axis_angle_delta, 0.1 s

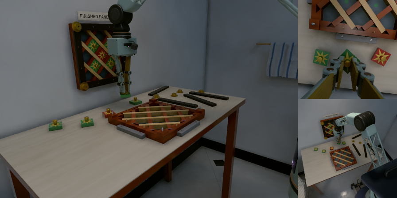R 859 195 113, 1 0 -100, 1 100 0, 16. Base. Camera 92 876 359, 64 -71 -29, -75 -66 -3

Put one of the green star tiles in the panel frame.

position: -5.1 -0.7 0.9; rotation: -0.12 0.33 -0.94 2.5; gripper: 0.0
base: 0.0 0.0 0.0
